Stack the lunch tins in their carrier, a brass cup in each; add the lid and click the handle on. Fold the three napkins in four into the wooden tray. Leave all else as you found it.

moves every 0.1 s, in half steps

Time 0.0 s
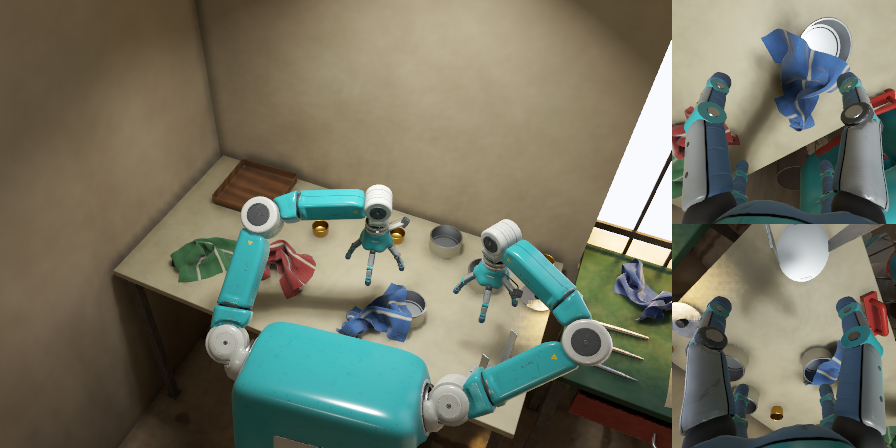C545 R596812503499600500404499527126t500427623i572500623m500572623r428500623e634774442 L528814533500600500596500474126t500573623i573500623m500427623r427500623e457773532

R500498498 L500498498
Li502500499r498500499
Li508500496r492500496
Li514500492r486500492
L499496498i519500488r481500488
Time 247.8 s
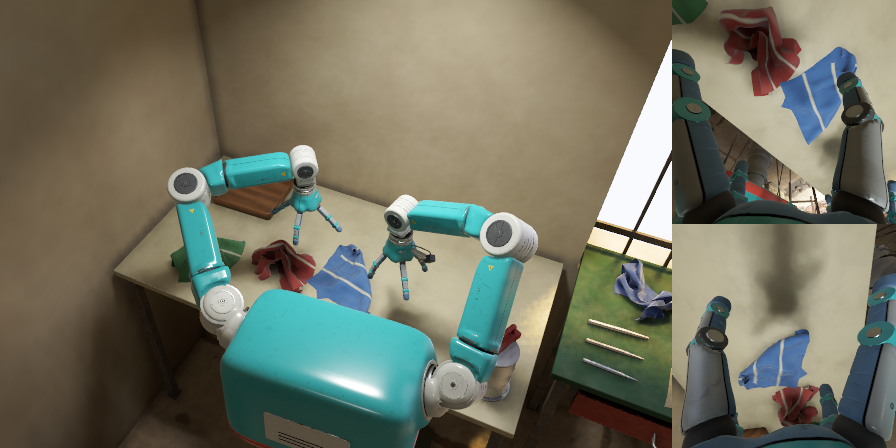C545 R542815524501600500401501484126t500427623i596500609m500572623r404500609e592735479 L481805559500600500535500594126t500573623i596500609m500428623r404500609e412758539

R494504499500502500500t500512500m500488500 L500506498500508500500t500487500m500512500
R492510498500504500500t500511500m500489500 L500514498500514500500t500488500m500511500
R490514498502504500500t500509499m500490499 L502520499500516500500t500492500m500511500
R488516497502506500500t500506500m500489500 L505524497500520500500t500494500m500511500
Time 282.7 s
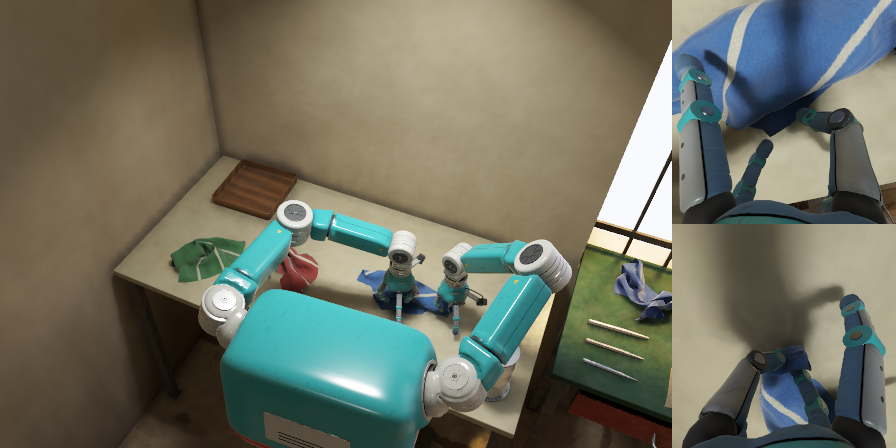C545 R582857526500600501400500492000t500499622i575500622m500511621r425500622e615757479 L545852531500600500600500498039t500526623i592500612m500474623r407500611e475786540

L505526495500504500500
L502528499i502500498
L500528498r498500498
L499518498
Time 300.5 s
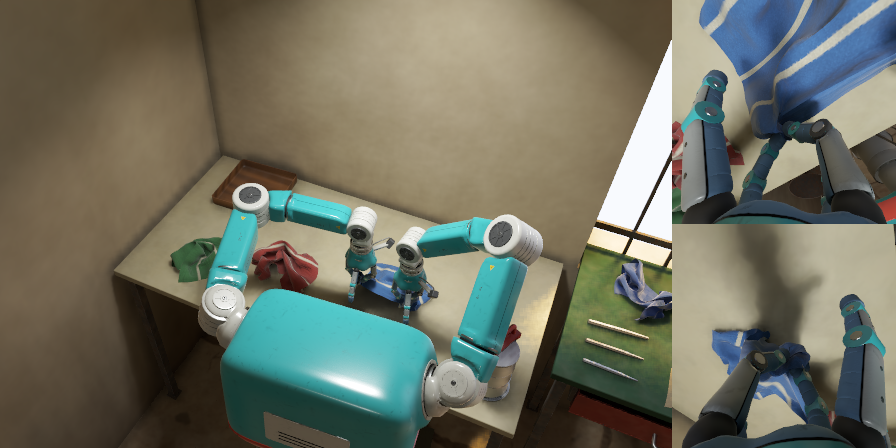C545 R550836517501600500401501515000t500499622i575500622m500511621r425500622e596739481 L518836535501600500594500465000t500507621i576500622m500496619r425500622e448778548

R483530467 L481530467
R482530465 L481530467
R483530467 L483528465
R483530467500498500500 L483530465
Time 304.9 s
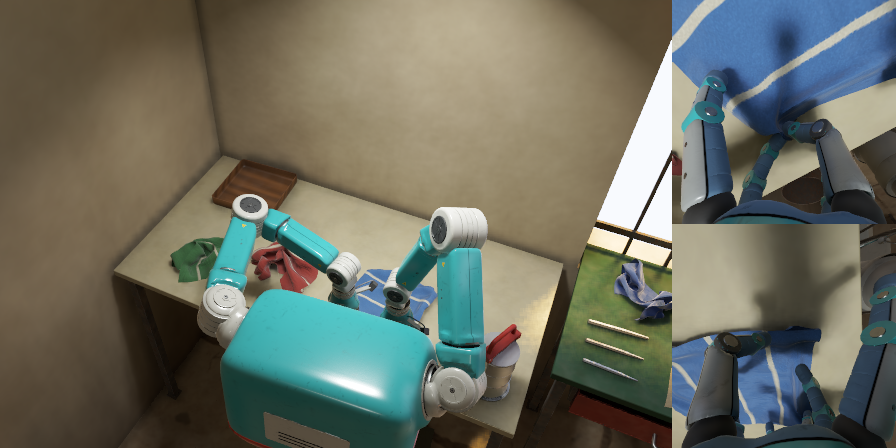C545 R542849498500600500400500494040t500473623i596500608m500527623r405500610e568730480 L507856515500600500594500465000t500507621i576500622m500496619r425500622e445789549

R519448517500470500500
R515462522500468500500
R511476525500468500500
R510484529500466500500
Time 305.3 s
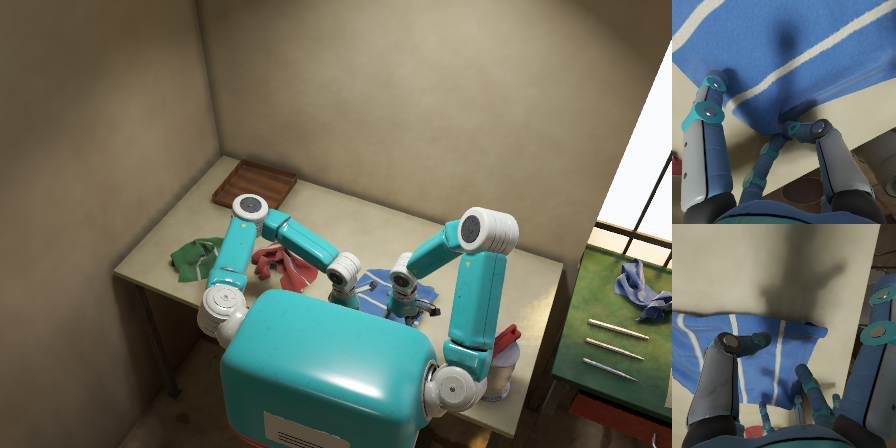C545 R545841503500600500404500471040t500473623i596500608m500527623r405500610e581729478 L507856515500600500594500465000t500507621i576500622m500496619r425500622e445789549

R511486533500466500500
R510486535500466500500
R510488535500466500500
R510488535500466500500
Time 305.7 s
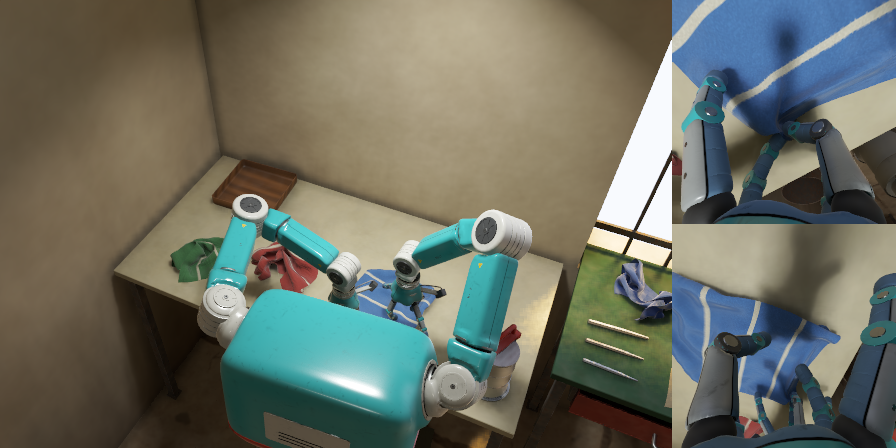C545 R548839511499600500415499447040t500473623i596500608m500527623r405500610e589734479 L507856515500600500594500465000t500507621i576500622m500496619r425500622e445789549

R511486533500466500500
R511486533500466500500
R511488533500466500500
R510488535500468498500
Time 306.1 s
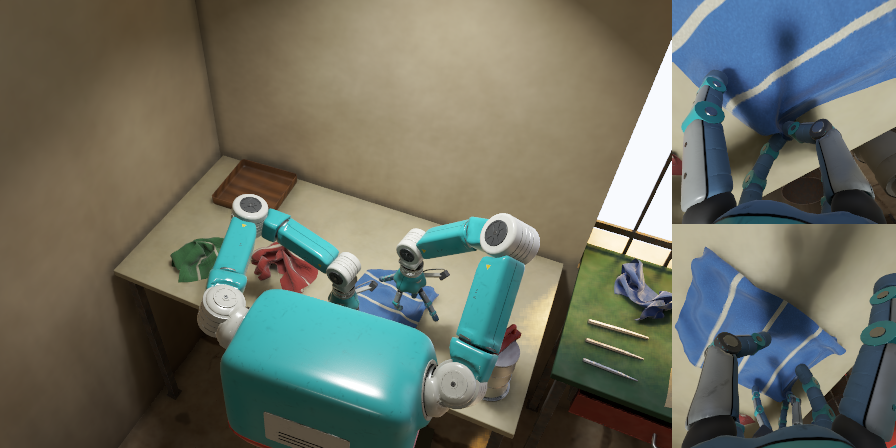C545 R550836518499600499432499427040t500473623i596500608m500527623r405500610e594738481 L507856515500600500594500465000t500507621i576500622m500496619r425500622e445789549

R510488535502466499500
R508488535500466500500
R509488533500466500500
R507490532500466500500
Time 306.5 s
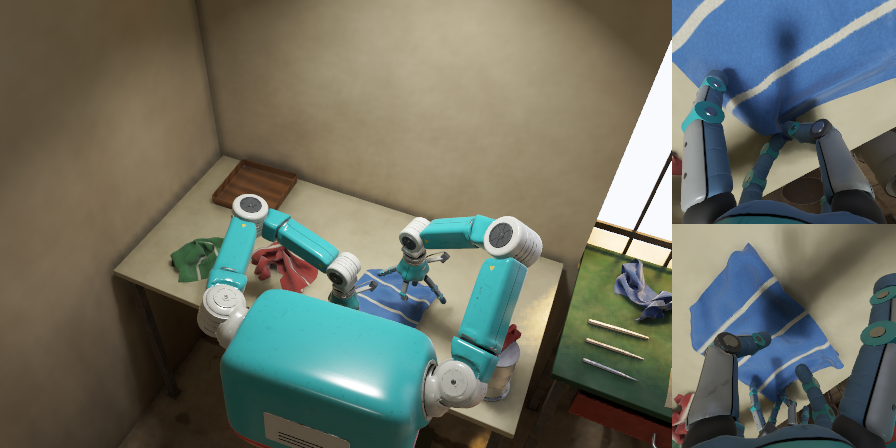C545 R552834526500600500452500412040t500473623i596500608m500527623r405500610e597742483 L507856515500600500594500465000t500507621i576500622m500496619r425500622e445789549

R503492531500466500500
R499494531500466500500
R495496532500466500500
R493498529500466500500
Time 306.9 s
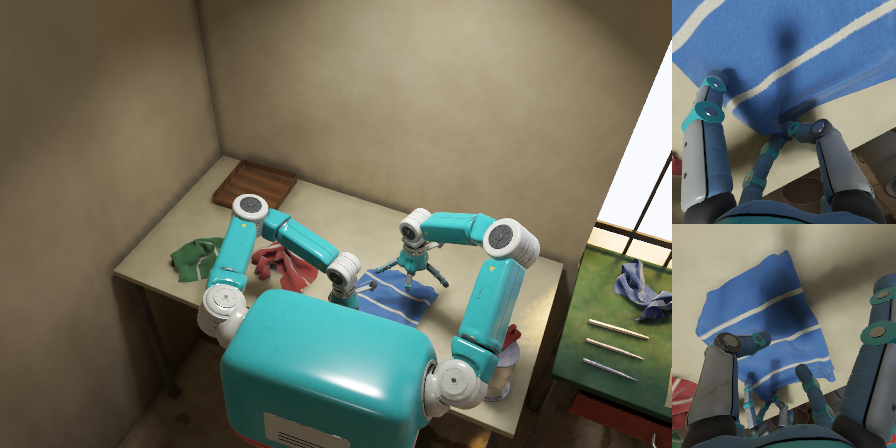C545 R553833534500600500477500403040t500473623i596500608m500527623r405500610e597747486 L507856515500600500594500465000t500507621i576500622m500496619r425500622e445789549

R494498525500466500500
R490500524502466500500
R488502524502468500500
R486502523500468500500
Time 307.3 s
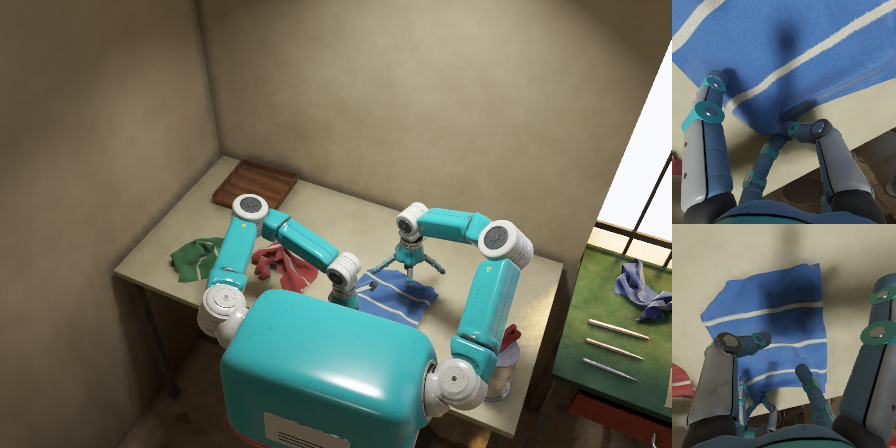C545 R551834540500600500502500400040t500473623i596500608m500527623r405500610e595752489 L507856515500600500594500465000t500507621i576500622m500496619r425500622e445789549

R484504523500466500500
R484504523500466500500
R484504523500466500500
R484504523500466500500
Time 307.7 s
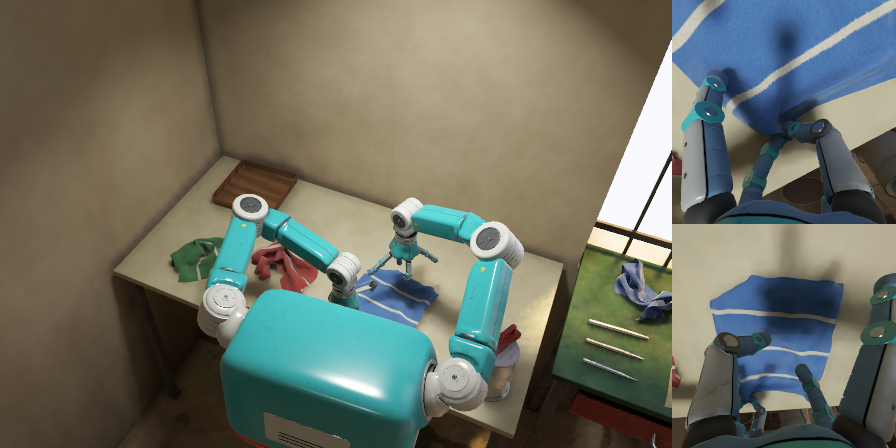C545 R548835545500600500527500404040t500473623i596500608m500527623r405500610e592757493 L507856515500600500594500465000t500507621i576500622m500496619r425500622e445789549

R484504523500466500500
R484504523500466500500
R484504525502468500500
R484504525500468500500
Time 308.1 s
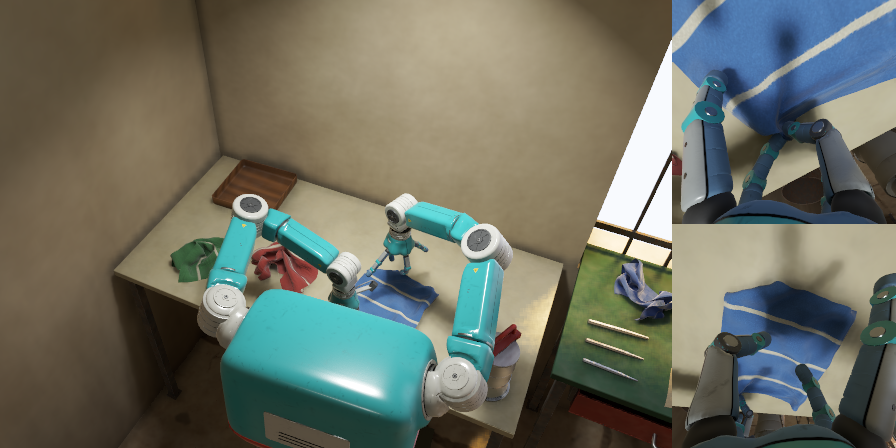C545 R544837551500600500551500414040t500473623i596500608m500527623r405500610e588762496 L507856515500600500594500465000t500507621i576500622m500496619r425500622e445789549

R484504523500466500500
R484504523500466500500
R484504523500468500500
R485504521500470500500
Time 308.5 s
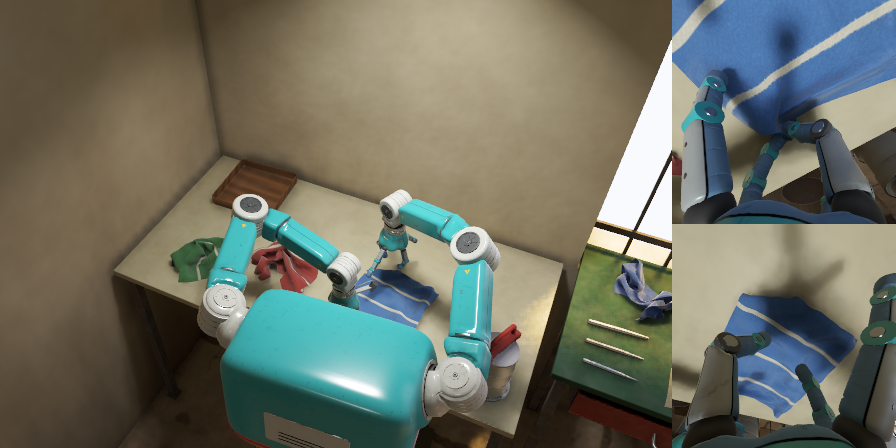C545 R541839556500600499571500429040t500473623i596500608m500527623r405500610e582767499 L507856515500600500594500465000t500507621i576500622m500496619r425500622e445789549

R486502517502474500500
R491500512502480500500
R494500509500486500500
hold
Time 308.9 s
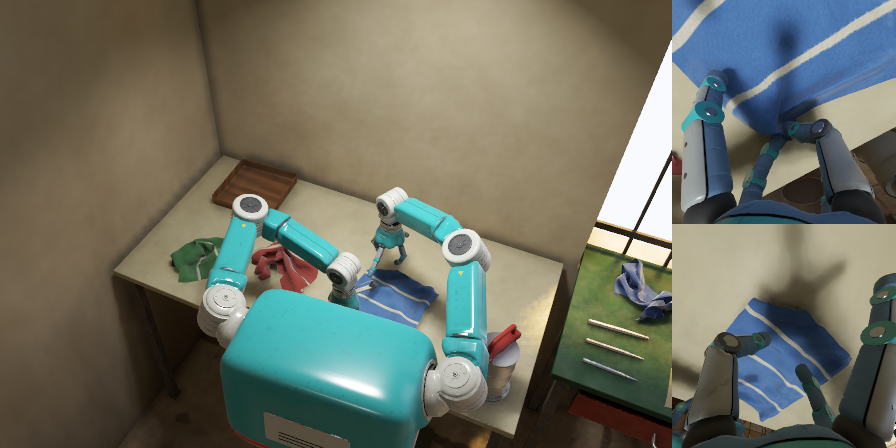C545 R539839560500600500581500442040t500473623i596500608m500527623r405500610e578771500 L507856515500600500594500465000t500507621i576500622m500496619r425500622e445789549

hold
hold
hold
hold
R498502500500494500500t500496500m500504500
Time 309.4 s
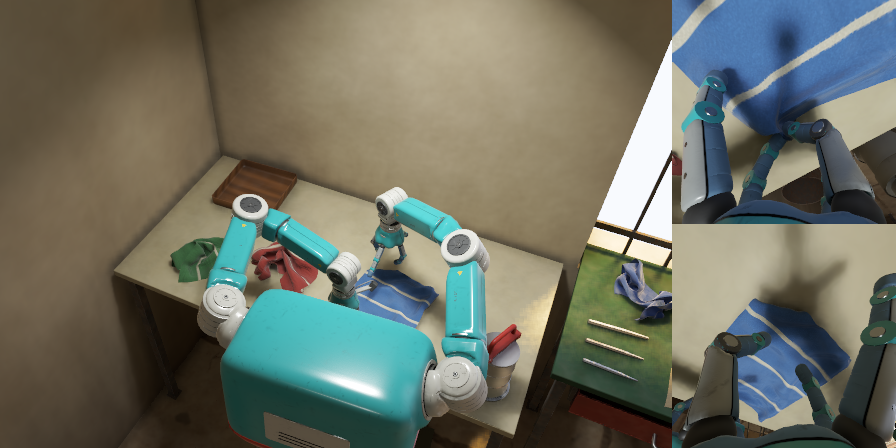C545 R539840560500600500582500442041t500473623i596500608m500527623r405500610e578771500 L507856515500600500594500465000t500507621i576500622m500496619r425500622e445789549

R498508501500486500500
R497516503500478498500m500503500
R497520505500470498500
R495524505500468500500
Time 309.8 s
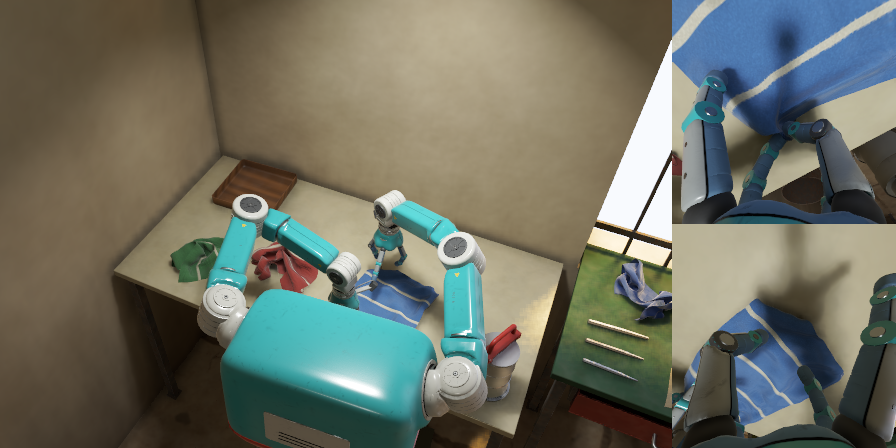C545 R538844561500600500591499459048t500469623i596500608m500531623r405500610e576774501 L507856515500600500594500465000t500507621i576500622m500496619r425500622e445789549

R495524505502468500500
R497524503500468500500
R497522503500468500500
R497516503500476500500
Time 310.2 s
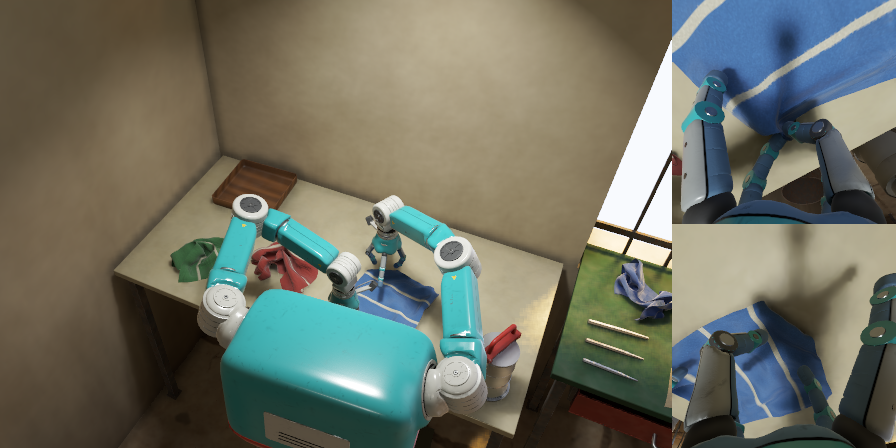C545 R537850562500600500598500481048t500469623i596500608m500531623r405500610e575779502 L507856515500600500594500465000t500507621i576500622m500496619r425500622e445789549

R498508501500486500500
R500502500500494500500
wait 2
R499496498
hold
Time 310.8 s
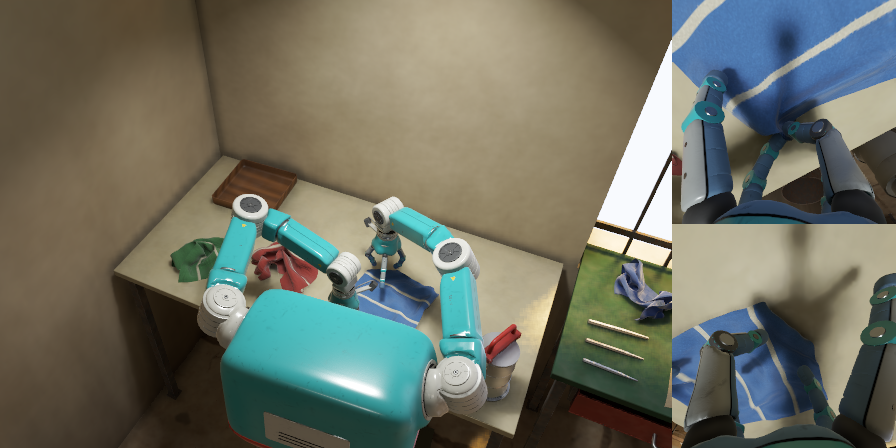C545 R537851563500600500599500485048t500469623i596500608m500531623r405500610e574780502 L507856515500600500594500465000t500507621i576500622m500496619r425500622e445789549

hold
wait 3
R498502500
R498508500
R498518500
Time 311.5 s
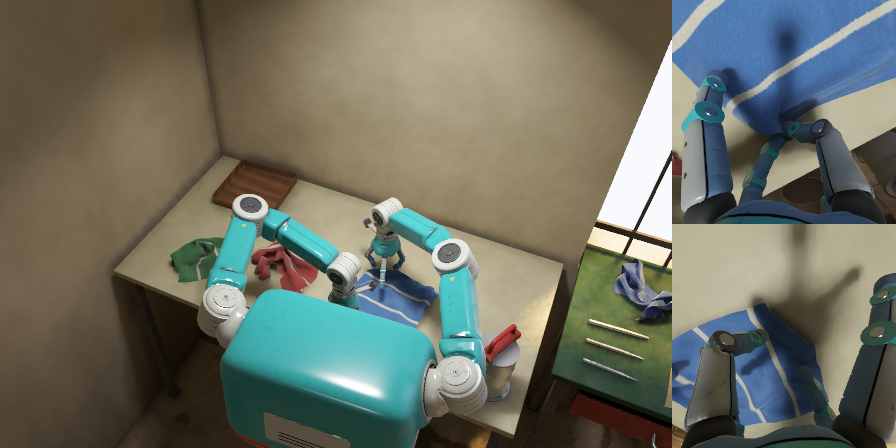C545 R537852563500600500599500485048t500469623i596500608m500531623r405500610e574781502 L507856515500600500594500465000t500507621i576500622m500496619r425500622e445789549

R498524500
R500528500
R500526500
R499518498
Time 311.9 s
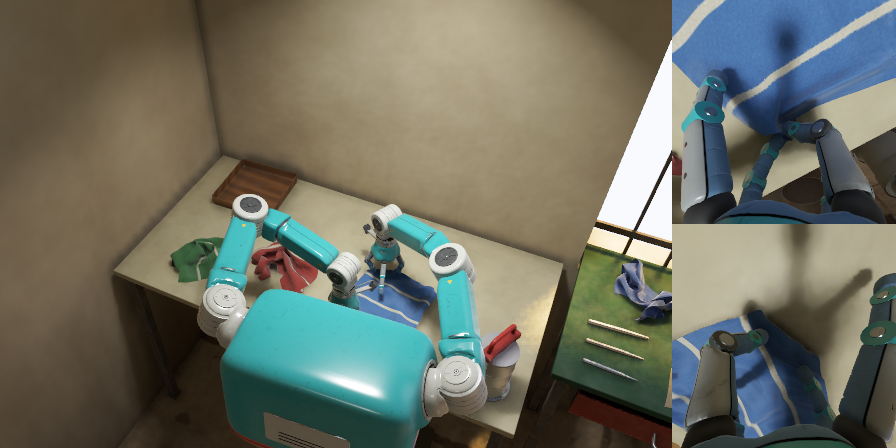C545 R537859563500600500599500485048t500469623i596500608m500531623r405500610e573785502 L507856515500600500594500465000t500507621i576500622m500496619r425500622e445789549

R499510498
hold
hold
hold
R500498500
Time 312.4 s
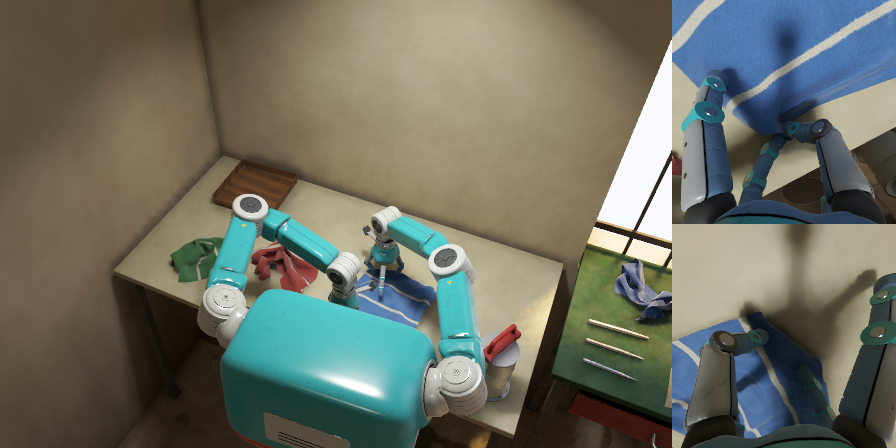C545 R537860563500600500599500485048t500469623i596500608m500531623r405500610e572786502 L507856515500600500594500465000t500507621i576500622m500496619r425500622e445789549

R500502500
R500504498
R500504498
R499504498
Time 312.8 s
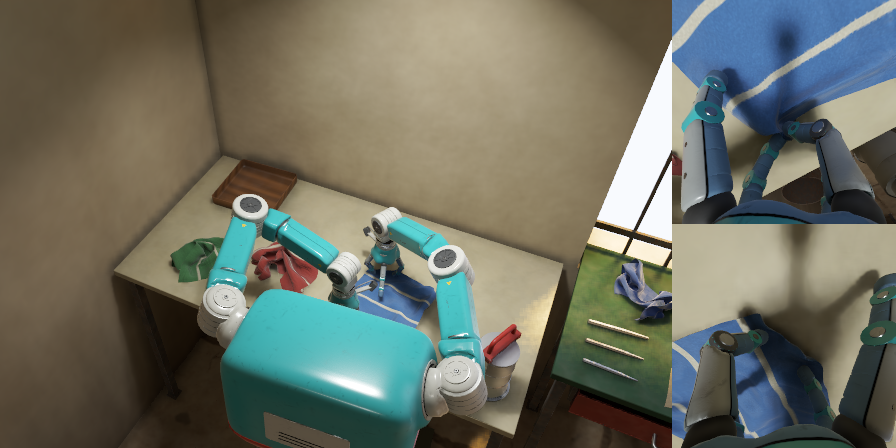C545 R537861563500600500599500485048t500469623i596500608m500531623r405500610e572787502 L507856515500600500594500465000t500507621i576500622m500496619r425500622e445789549

R499506498
R500506498
R500506498
hold
R500504498500498498500
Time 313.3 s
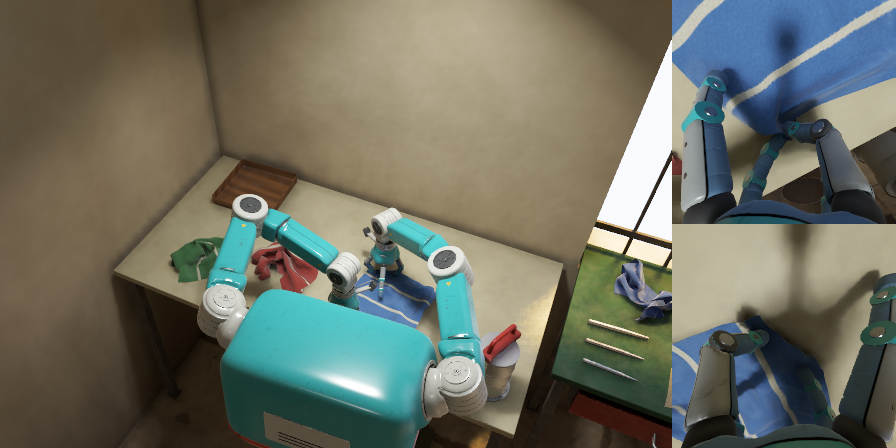C545 R537861563500600500599501485047t500470622i596500608m500531623r405500610e572787502 L507855515500600500594500465000t500507621i576500622m500496619r425500622e445789549

hold
Rt500498501
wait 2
Rt500503501m500495500r498500498
hold
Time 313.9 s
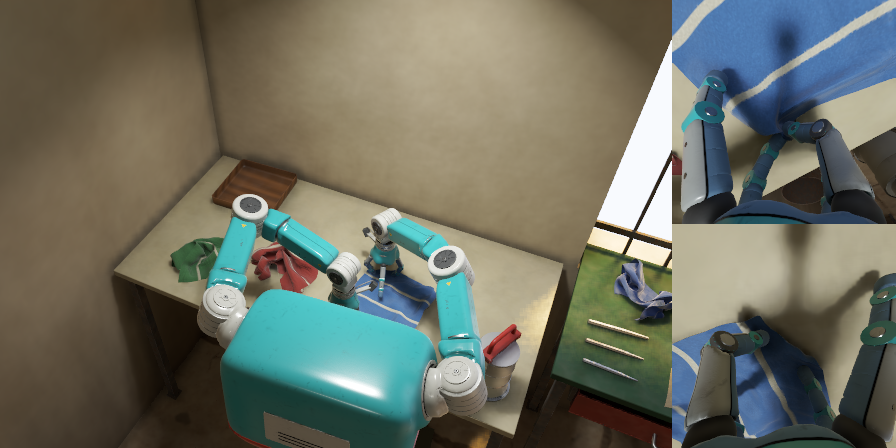C545 R537861563500600501599501486044t500471623i596500608m500529623r405500610e572787502 L507856515500600500594500465000t500507621i576500622m500496619r425500622e445789549

Rt500504500
R503506497t500505500m500495500
Rm500495500
R503504497t500504500m500495500
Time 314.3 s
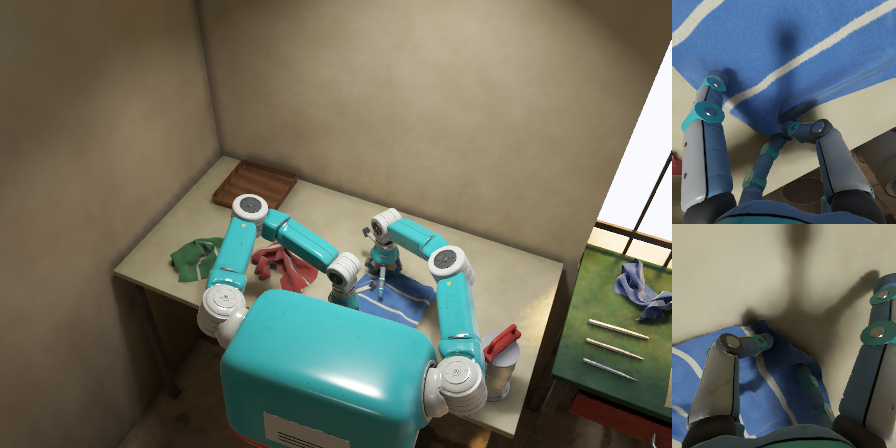C545 R537861563500600501599501486034t500476623i596500608m500524623r406500610e572787502 L507855515500600500594500465000t500507621i576500622m500496619r425500622e445789549

Rt500504500m500495500
Rm500495500
Rt500503501m500495500
Rt500503501m500495500
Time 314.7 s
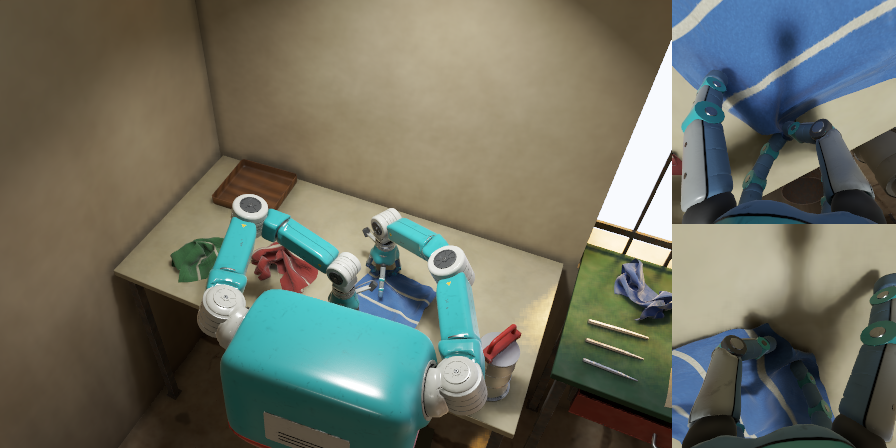C545 R537861563500600501599500486024t500480623i596500608m500518623r406500610e572787502 L507855515500600500594500465000t500507621i576500622m500496619r425500622e445789549

Rt500503501m500495500
Rt500504500m500495500
R502506499t500504500m500495500
Rt500504501m500495500
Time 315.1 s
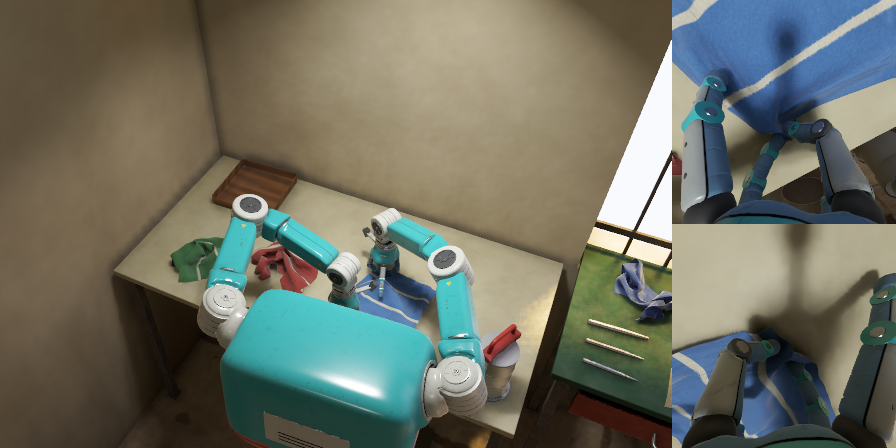C545 R537861563500600501599500486014t500486622i596500608m500513623r406500610e572787502 L507855515500600500594500465000t500507621i576500622m500496619r425500622e445789549

R501504496t500503501m500495500
Rt500503501m500495500
Rt500504501m500495500
Rt500504501m500495500
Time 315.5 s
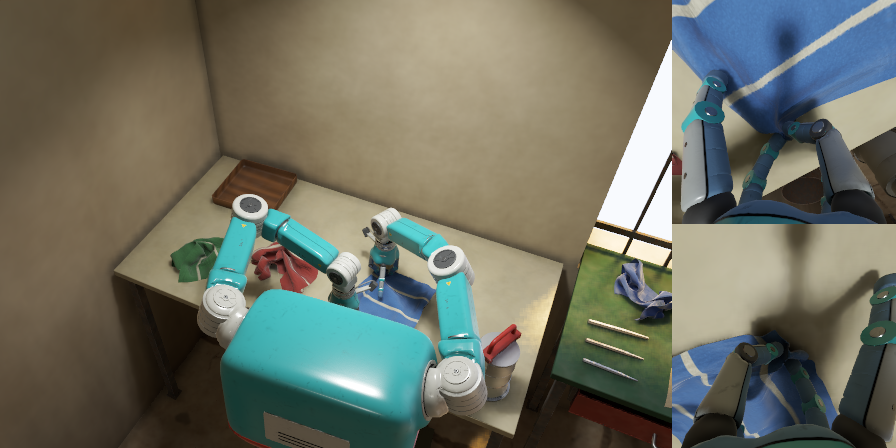C545 R537861563500600501599500486004t500491623i596500608m500509624r405500610e572787502 L507855515500600500594500465000t500507621i576500622m500496619r425500622e445789549

Rt500505500m500494500
Rt500500499m500493501
Rt500501499m500493501
Rt500511494i499500501m500485490r500500499
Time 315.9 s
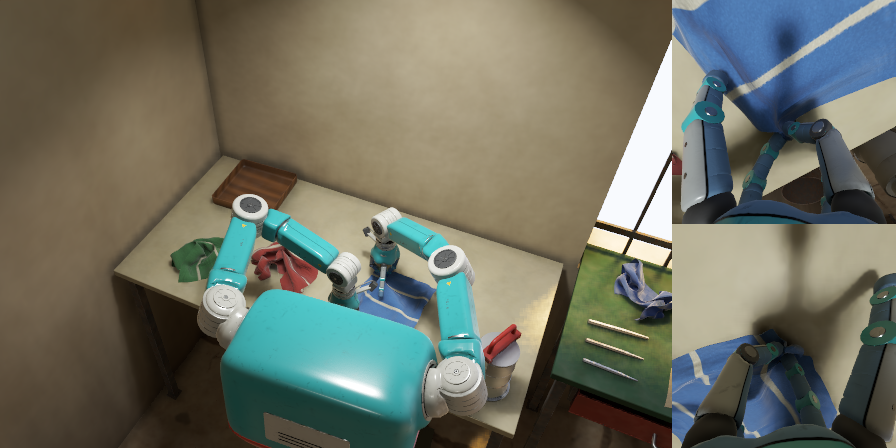C545 R537861563500600501599500486001t500489624i596500608m500503625r405500610e572787502 L507855515500600500594500465000t500507621i576500622m500496619r425500622e445789549

R499506498t500521488i497500503m500476480r502500502
Rt500527482i495500504m500470470r505500504
Ri495500504m500469471r505500504
Rt500523484i495500504m500469472r505500504
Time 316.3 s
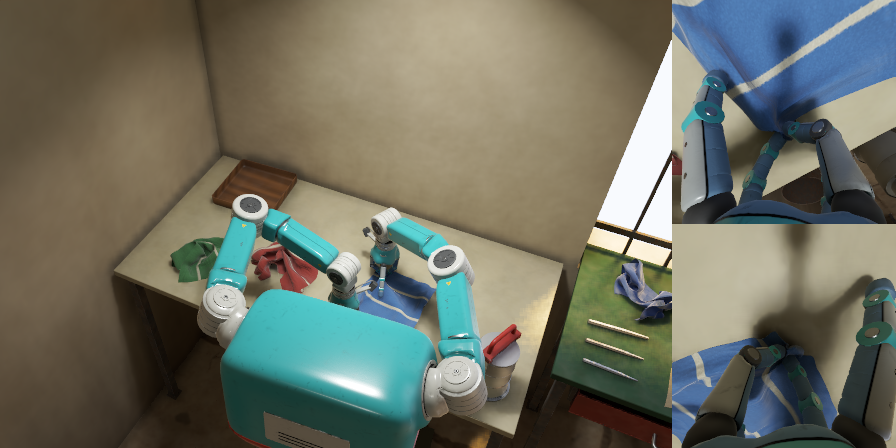C545 R537861563500600501599500486000t500493623i591500612m500506624r411500614e572787502 L507856515500600500594500465000t500507621i576500622m500496619r425500622e445789549

Ri495500504r505500503
Ri494500504
Ri494500504r503500502
Ri494500504r505500503
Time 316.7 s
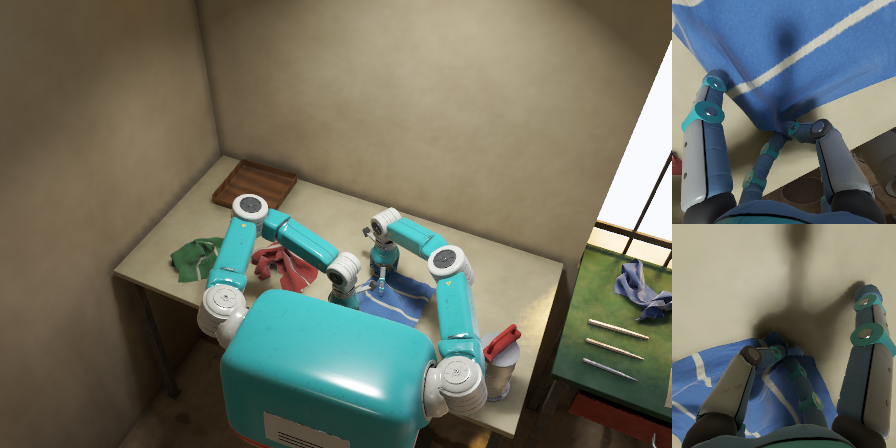C545 R537861563500600501599500486000t500493623i586500616m500506624r415500617e572787502 L507855515500600500594500465000t500507621i576500622m500496619r425500622e445789549

Ri494500503r506500503
R500506498i494500503r504500502
Ri494500503r503500501
Ri495500503r504500502
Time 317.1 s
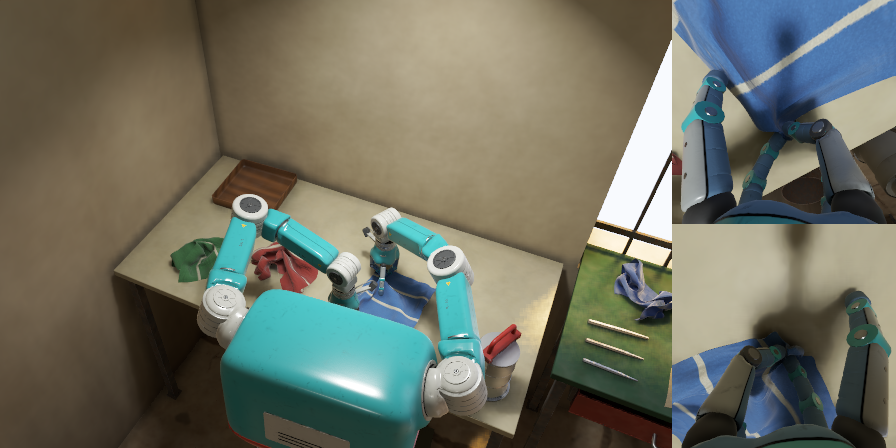C545 R537861563500600501599500486000t500494623i578500620m500506624r421500620e572787502 L507855515500600500594500465000t500507621i576500622m500496619r425500622e445789549

R501504496i496500502
hold
Rr502500501
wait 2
R500494498 L500490498
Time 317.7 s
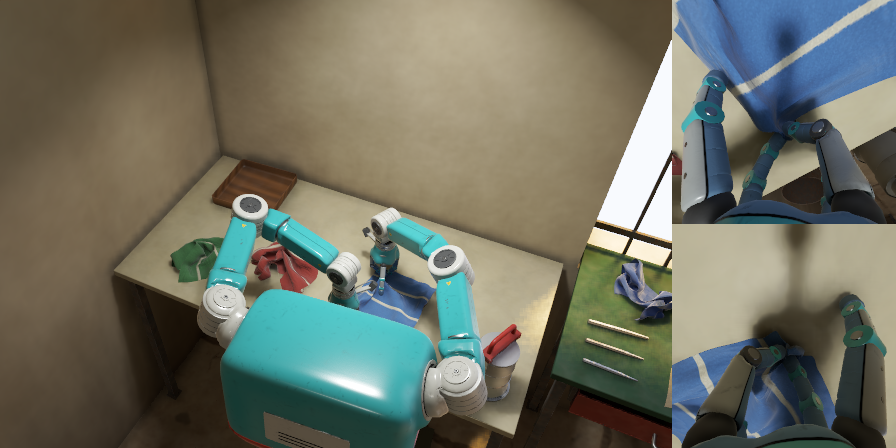C545 R537861563500600501599500486000t500494623i575500622m500506624r424500622e572787502 L507855515500600500594500465000t500507621i576500622m500496619r425500622e445789549

R500482498 L500480498
R502464499 L500472498
R502450499500502502500 L500466498
R502444499 L500462498
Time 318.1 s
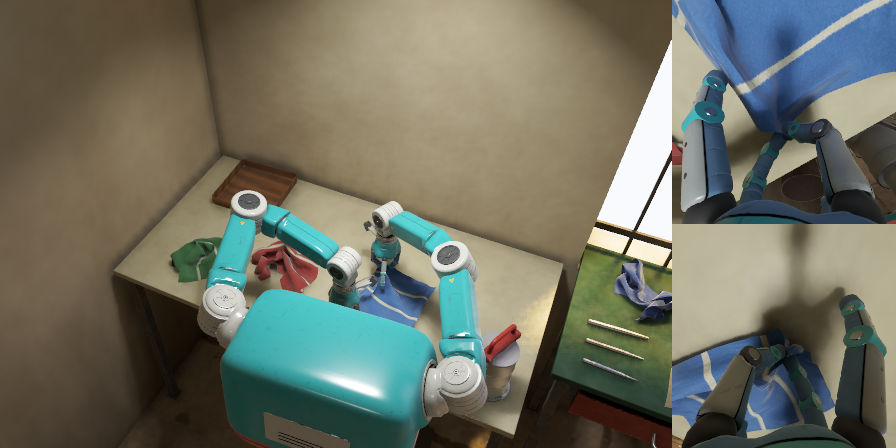C545 R537853563500600500599500485000t500494623i575500622m500506624r424500622e574783502 L508849515501600500594499465000t500507621i576500622m500496619r425500622e445786549

R503442497 L500458498
R505442495498502500500 L498456500500502500500
R507442489498506500500 L496454501500506500500
R510444484500514500500 L493452503500514502500
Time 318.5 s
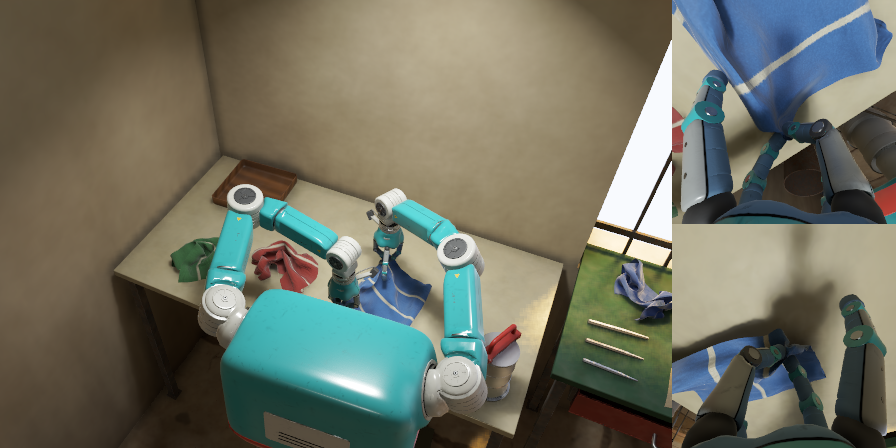C545 R539841562500600500598500482000t500494623i575500622m500506624r424500622e576776501 L507840516500600500593500462000t500507621i576500622m500496619r425500622e444780549

R515446481500522500500 L491450504500522500500
R518448477500524500500 L490450506500524500500
R516448475500524500500 L488450509502524500500
R518450475500524500500 L488450509502524500500
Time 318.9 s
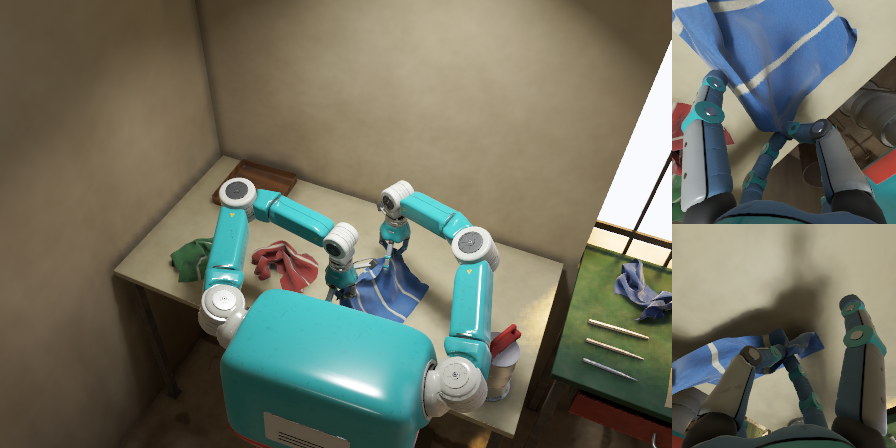C545 R543830557500600500593500464000t500494623i575500622m500506624r424500622e583767498 L505829518500600500584500446000t500507621i576500622m500496619r425500622e440774548

R518450475500524500500 L486450507500524500500
R516448475500524500500 L488450507500524500500
R516448475500524500500 L488450507500524500500
R518450475498524500500 L488450507500524500500
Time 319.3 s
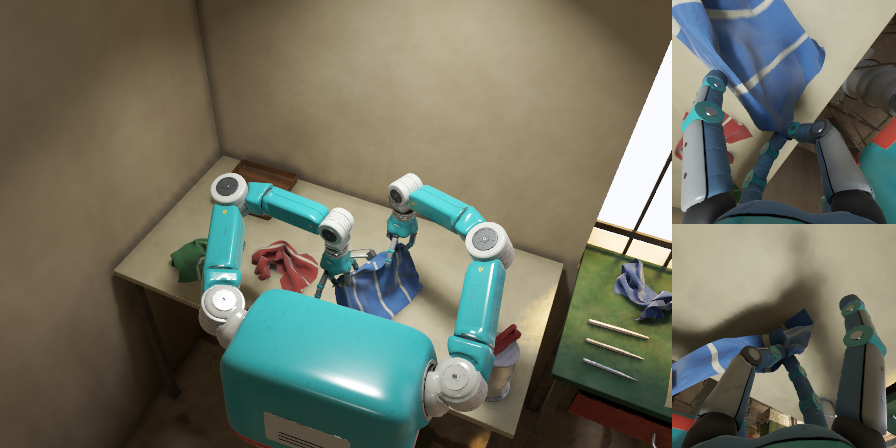C545 R546820552500600500585500448000t500494623i575500622m500506624r424500622e589759494 L502819519500600500573500431000t500507621i576500622m500496619r425500622e436769547

R519450474498524500500 L486450509500524500500
R515452473500524500500 L486450509500524500500
R514454468500524498500e519460474 L488450507500524500500
R510456465500524498500 L490456508500524500500
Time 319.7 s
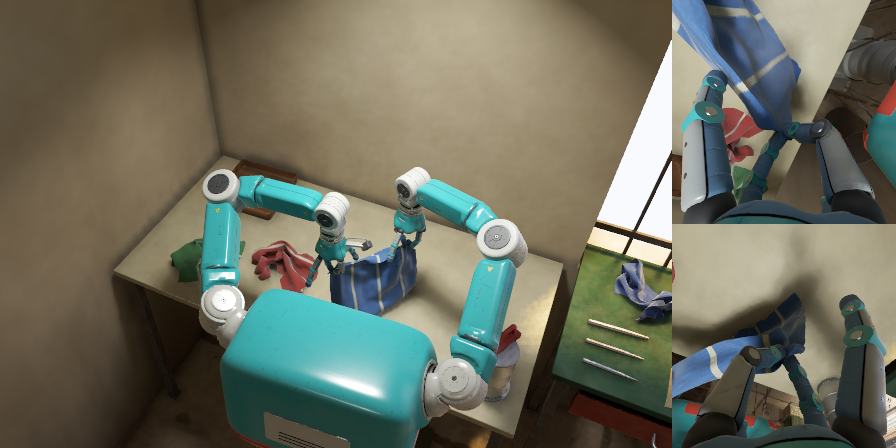C545 R550810546500600500574500433000t500494623i575500622m500506624r424500622e594751489 L500809522500600500559500419000t500507621i576500622m500496619r425500622e432765546

R508460465500524500500 L490462506500524500500
R505466460500526500500 L493468504500524500500
R502468457500526500500 L493472503500524502500e497486495
R498470454500524500500 L493472503502526500500
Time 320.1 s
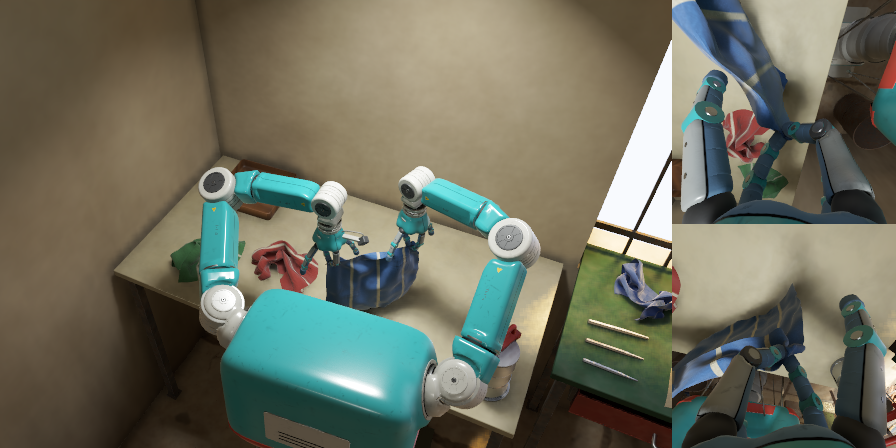C545 R551803537500600500560500420000t500494623i575500622m500506624r424500622e598744483 L498802523500600500543500410000t500507621i576500622m500496619r425500622e431763545

R498472454500524500500 L493472503502526500500
R498472454500524500500 L493472504500524500500
R499472452500526500500 L495472505500524500500
R497472452500526500500 L493474503500524500500e494482492
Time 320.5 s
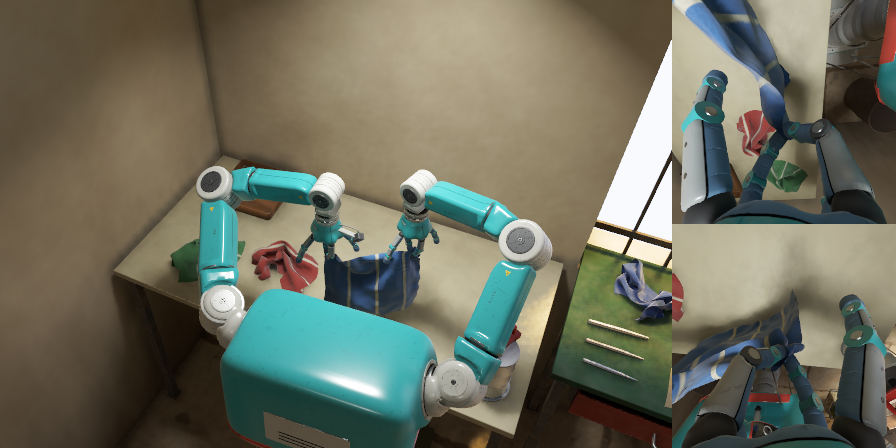C545 R550797527500600500544500410000t500494623i575500622m500506624r424500622e601738477 L497797524500600500525500403000t500507621i576500622m500496619r425500622e430761544

R497472452500524500500 L493474503500526500500e488474489
R497472452500524500500 L493472503500526500500e490480491
R496472454498526500500 L493472503500524500500e495488495
R496472454498524500500 L495472503500524500500e496484493
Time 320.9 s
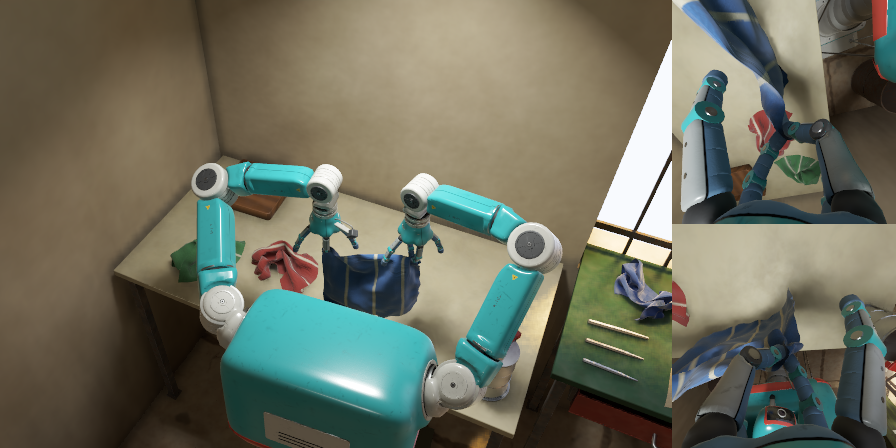C545 R550792517500600499526499403000t500494623i575500622m500506624r424500622e603732470 L496791525500600500506500400000t500507621i576500622m500496619r425500622e428757543

R496472454500524500500 L495472503500524500500e492478490
R498474456500522500500 L493476503500522500500e492484492
R498478463500518500500 L493478503500520500500e495492495
R498484473500514500500 L495484503500514500500e497492495
